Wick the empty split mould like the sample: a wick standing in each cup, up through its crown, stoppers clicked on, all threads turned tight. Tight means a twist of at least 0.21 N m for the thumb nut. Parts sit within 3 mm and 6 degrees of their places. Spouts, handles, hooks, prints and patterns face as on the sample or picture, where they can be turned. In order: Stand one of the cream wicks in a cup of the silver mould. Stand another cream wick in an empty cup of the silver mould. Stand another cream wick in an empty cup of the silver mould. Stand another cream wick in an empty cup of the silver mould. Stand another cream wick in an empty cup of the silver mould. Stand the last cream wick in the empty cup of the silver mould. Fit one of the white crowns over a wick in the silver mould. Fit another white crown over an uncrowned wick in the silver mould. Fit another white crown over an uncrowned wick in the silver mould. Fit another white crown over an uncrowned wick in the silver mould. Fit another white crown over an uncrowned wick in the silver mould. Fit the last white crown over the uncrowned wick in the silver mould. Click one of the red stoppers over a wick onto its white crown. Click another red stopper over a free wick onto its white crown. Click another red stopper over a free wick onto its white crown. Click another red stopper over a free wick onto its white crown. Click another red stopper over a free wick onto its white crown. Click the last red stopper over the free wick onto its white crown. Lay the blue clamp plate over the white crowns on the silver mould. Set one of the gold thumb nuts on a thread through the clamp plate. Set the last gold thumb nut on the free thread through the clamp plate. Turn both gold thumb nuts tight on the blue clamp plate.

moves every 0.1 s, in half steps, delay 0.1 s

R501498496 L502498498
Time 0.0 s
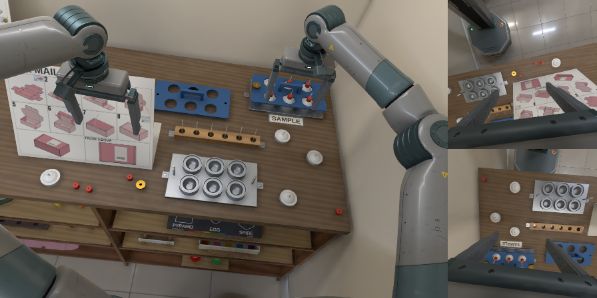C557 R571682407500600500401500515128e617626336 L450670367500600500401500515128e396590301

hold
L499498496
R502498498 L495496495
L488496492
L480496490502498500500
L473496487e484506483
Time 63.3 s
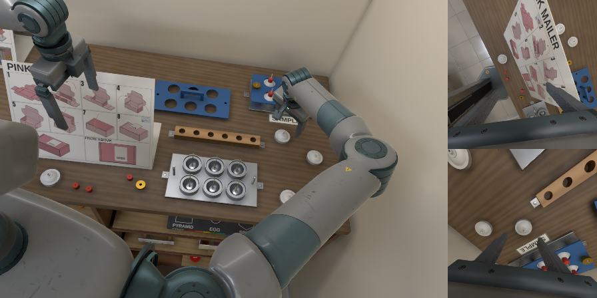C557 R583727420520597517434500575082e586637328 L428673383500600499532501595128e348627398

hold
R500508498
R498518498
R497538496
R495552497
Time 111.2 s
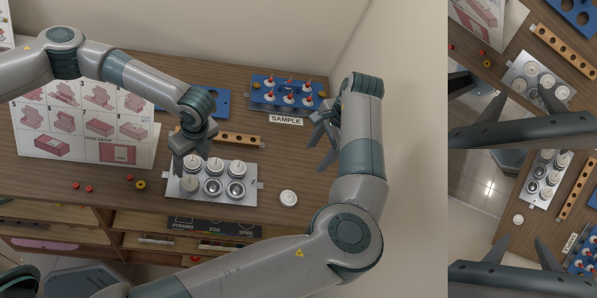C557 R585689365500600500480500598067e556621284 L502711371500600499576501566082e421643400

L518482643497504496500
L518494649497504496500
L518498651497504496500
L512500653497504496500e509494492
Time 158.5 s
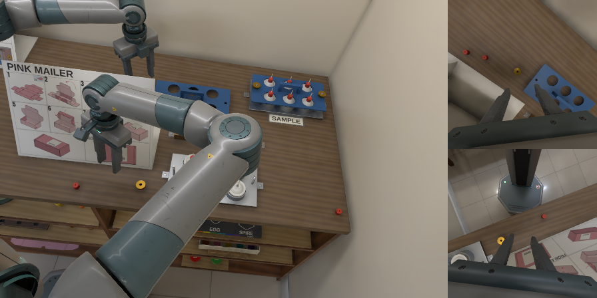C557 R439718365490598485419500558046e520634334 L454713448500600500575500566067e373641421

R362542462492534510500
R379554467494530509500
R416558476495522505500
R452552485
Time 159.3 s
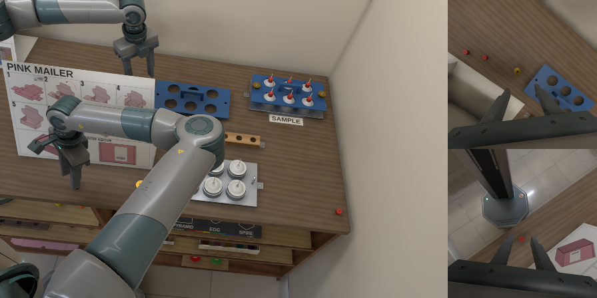C557 R413731359481597482434501575046e504648343 L454713448500600500575500566067e373641421

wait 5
R503500495
hold
hold
hold
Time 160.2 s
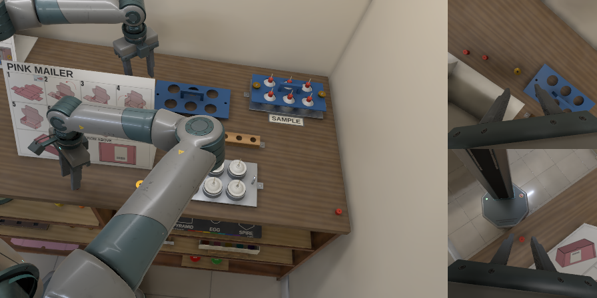C557 R414731359481597483433500575046e504649343 L454713448500600500575500566067e373641421

R502498498
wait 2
R502510498
R502524498e502512498
R502540498e499524496
R502548498e501530494
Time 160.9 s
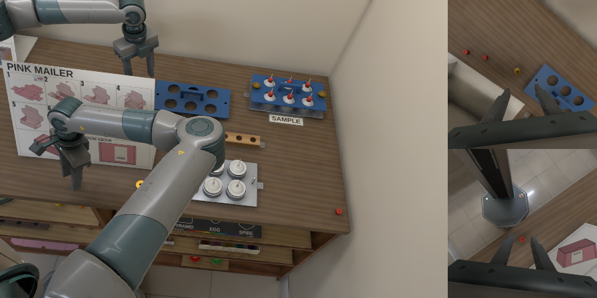C557 R414733359481597482433501575046e504650343 L454713448500600500575500566067e373641421

R502546498e499530494
R502540498e501528494
R500524498e501518496
R500512498e502510498
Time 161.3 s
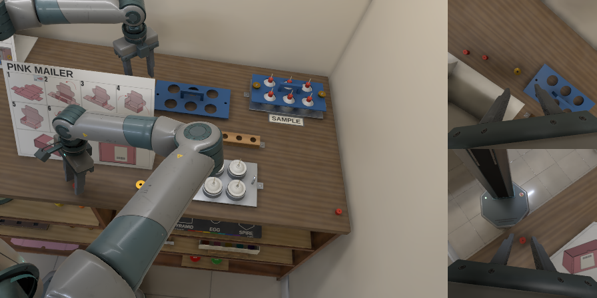C557 R414740359481597482434500575046e504653342 L454713448500600500575500566067e373640421

Re502506498
hold
R499500496500500502460
R501500496500500502460
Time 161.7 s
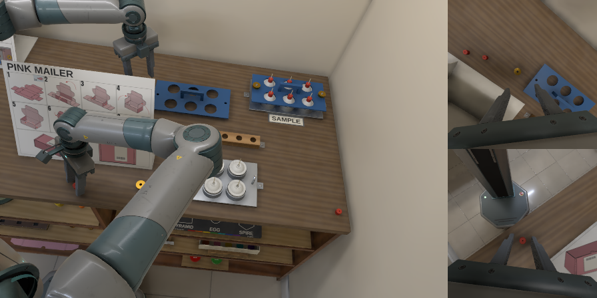C557 R414741359481597483433500575046e504655342 L454713448500600500575500566067e373640421

R502498498500500500460
R502498498500502500484
R500496498
R502484498
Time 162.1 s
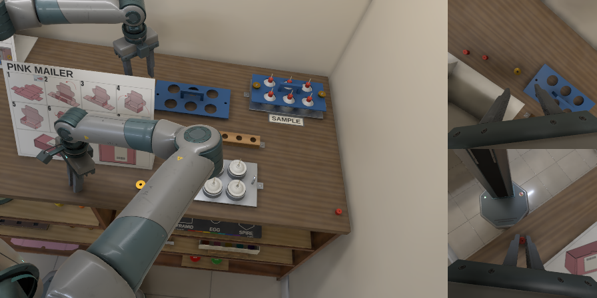C557 R414741359480597483434500575017e504655342 L454713448500600500575500566067e373640421

R505470497
R528446498
R555432499
R590428500
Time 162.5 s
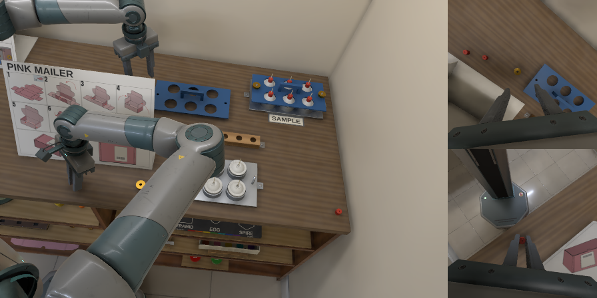C557 R415738359480597483434500575017e505653342 L454713448500600500575500566067e373640421

R616436497e592442449
R632446498e601450435
R640454499
R642458498
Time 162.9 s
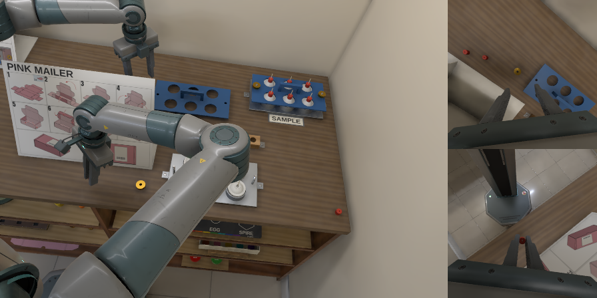C557 R434727359480596483434500575017e523642332 L454713448500600500575500566067e373641421

R645462500
R645462500
R645462500
R645462500
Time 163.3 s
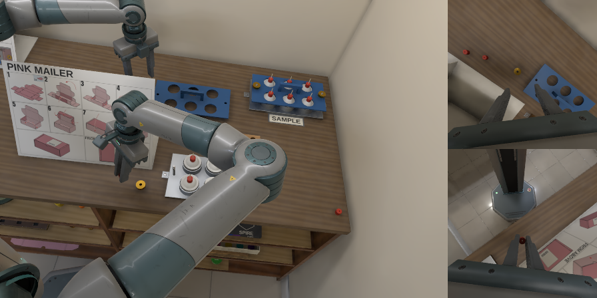C557 R453721360480596483434500575017e534639322 L454713448500600500575500566067e373641421

R645462500e560470421 Le508500498
R645464500e554468424
R645462500e547472427
R645462500e543478428
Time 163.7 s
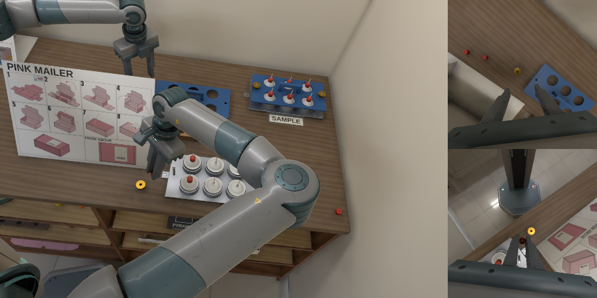C557 R479715360480596483434500575017e546633306 L454713448500600500575500566067e373640421

R643464500e535482438
R645468500
R641478500
R624500500
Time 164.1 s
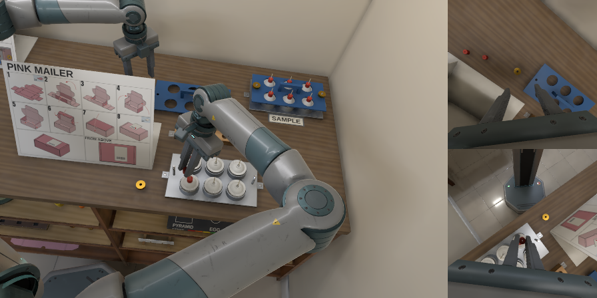C557 R499710361480596483434500575017e551631297 L454713448500600500575500566067e373640421

R600522498
R563536498
R535540499
R512528500
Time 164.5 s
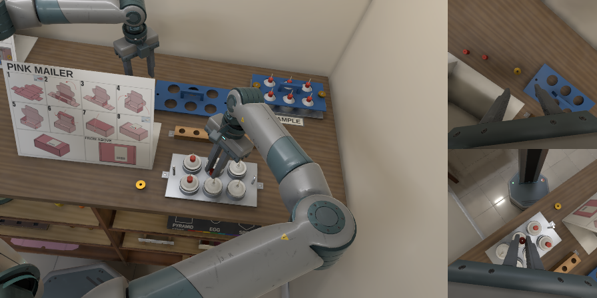C557 R517713361480596482434500575017e554633292 L454713448500600500575500566067e373640421

hold
hold
hold
hold
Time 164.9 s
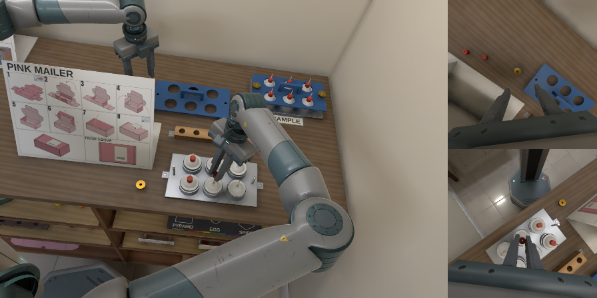C557 R518716361480596483434500575017e554634292 L454713448500600500575500566067e373640421

hold
hold
hold
hold
R496498499
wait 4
R498508498
R498520498
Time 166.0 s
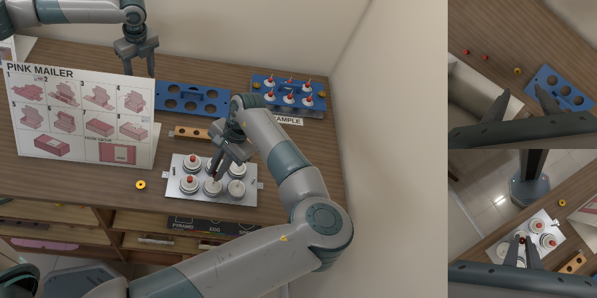C557 R518716361480596483434500575017e554634292 L454713448500600500575500566067e373640421

R498540498
R498554498
R498556498
R498548498502500500500
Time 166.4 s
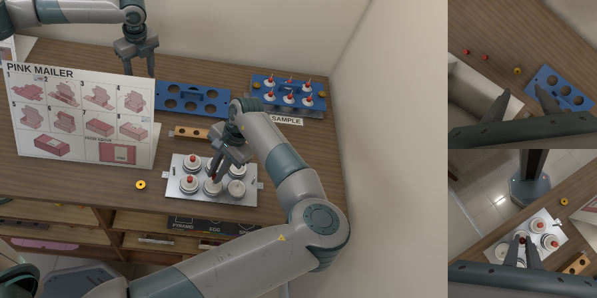C557 R518722361480596482434500575017e553639293 L454713448500600500575500566067e373640421

R500538498
R497530496e496512509
R500524498
R500524498
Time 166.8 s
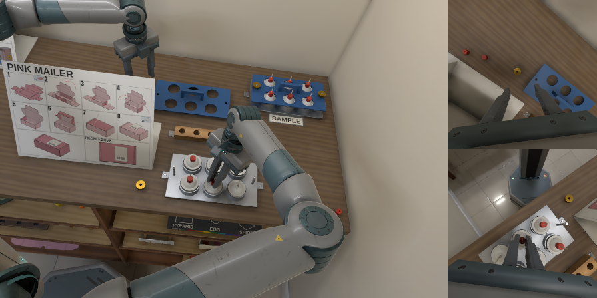C557 R518728361480597483434500575017e553640293 L454713448500600500575500566067e373640421

hold
hold
hold
hold
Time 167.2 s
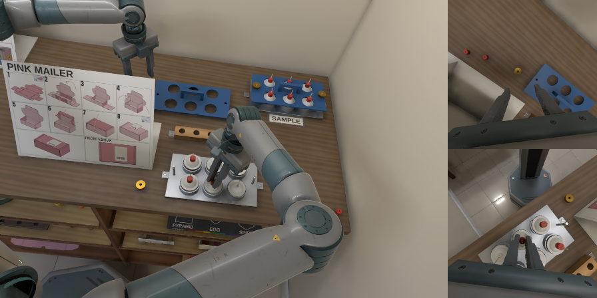C557 R518728361480596483434499575017e553640293 L454713448500600500575500566067e374640421

hold
R500516498
R500512498
R498506498
R498502498
R498500498
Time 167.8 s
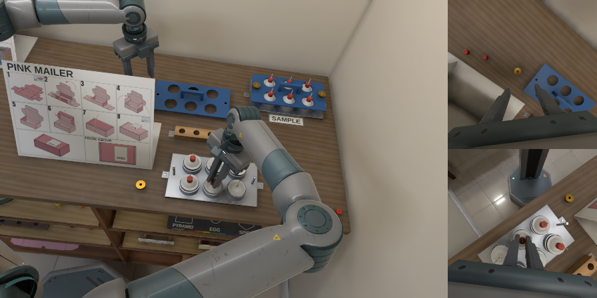C557 R518728361480596483434500575016e553640293 L454713448500600500575500566067e374641421

R498500498500500500514
hold
hold
hold
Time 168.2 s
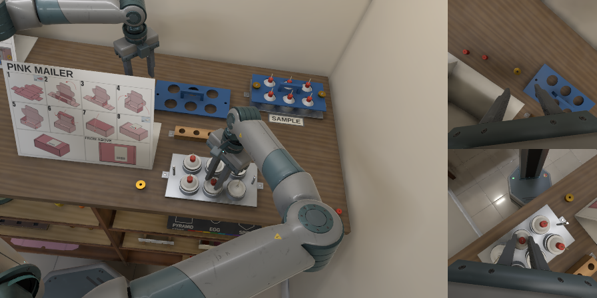C557 R518728362480596483434500575030e553640293 L454713448500600500575500566067e373640421

R499494496
R499482496
R500466498
R500436498
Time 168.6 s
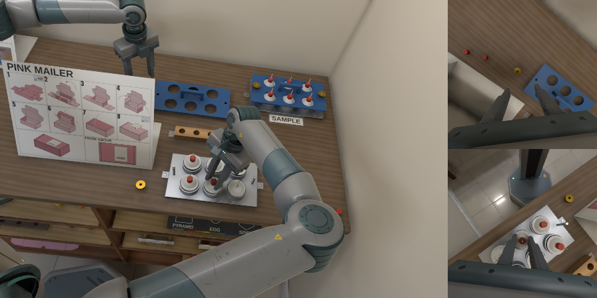C557 R518727361480596483434500575030e553640293 L454713448500600500575500566067e373640421

R504412499502500498500
R526408497505506495500
R555420491508512490516
R595450487513520483500
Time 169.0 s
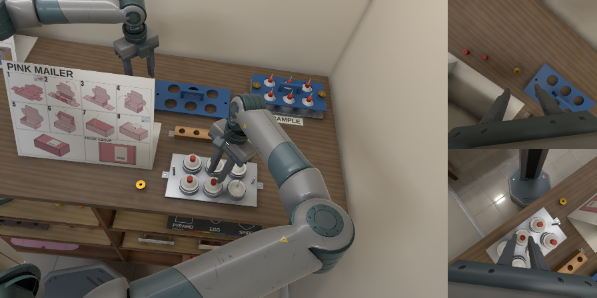C557 R521713361482597485436500577045e555633289 L454713448500600500575500566067e373640421

R627476485516528476500e523474432
R647500483517532474500
R655510481517534472500
R657516479516534470500
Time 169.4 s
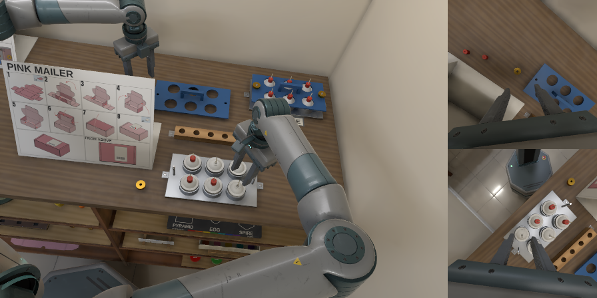C557 R543712359493600496449500586046e558629278 L454713448500600500575500566067e373640421

R659518480516534468500
R659518479514534467500
R659518479513534465500e506504470
R660518476511534465500
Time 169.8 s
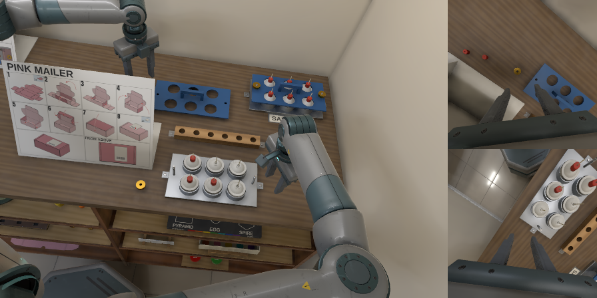C557 R565714356507600503464500593046e560630271 L454713448500600500575500566067e373640421

R660516476509534465500
R660516474507534466500
R658516475507534464500
R658518473505534462500
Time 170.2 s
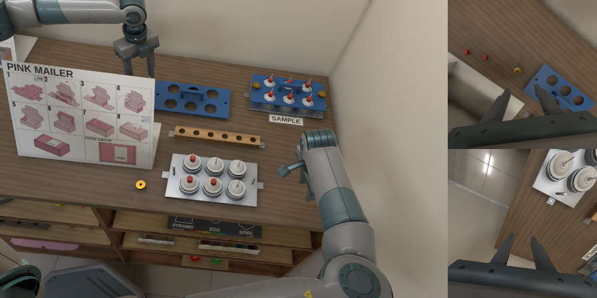C557 R593718352528596505484500599046e561632267 L454713448500600500575500566067e373641421

R654522473503534463500
R642536476502532467500
R622550478500526471500
R584554483500518480500
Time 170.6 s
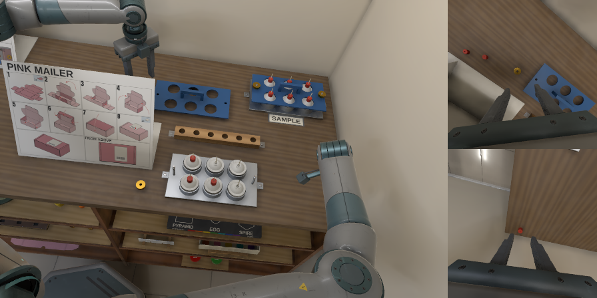C557 R614722349543590500500500600046e560635270 L455713448500600500575500566067e373641421

R547550491499510486500
R518534496
R504516499501502496500
hold
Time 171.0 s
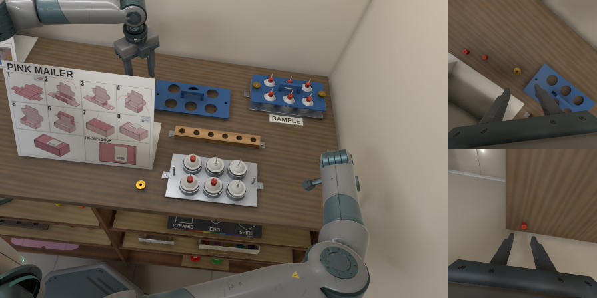C557 R623730347550587497506500600046e559641275 L455713448500600500575500566067e373641421

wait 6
R496496499
hold
hold
R496508499
R498522498
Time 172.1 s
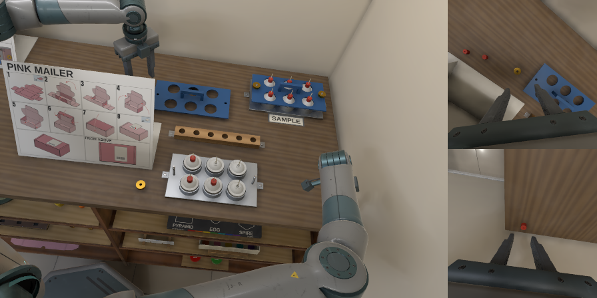C557 R623730347550587497506500600046e559641275 L455713448500600500575500566067e373641421

R498540498
R498548498
R498546498e489524527
R498536498e491520524
